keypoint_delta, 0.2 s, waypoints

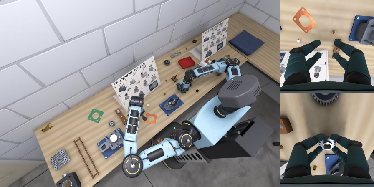R 421 1033 595, 0 100 1, 60 0 -80, 14, tips 20 -14 128, 19 16 129, -19 20 130, -19 -20 130. L 9 886 294, 0 100 0, -76 0 -64, 31, tips 18 24 131, 19 -23 131, -19 -24 131, -19 24 131. Base. Camera 1068, 4 88 46, 100 -4 0

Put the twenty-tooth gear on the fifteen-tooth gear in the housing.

R500499499509500490492499512t498515493i500472485m500469484r500531484 L500500500497500497504500503t500500500i500500500m500500500r500500500 B500500500
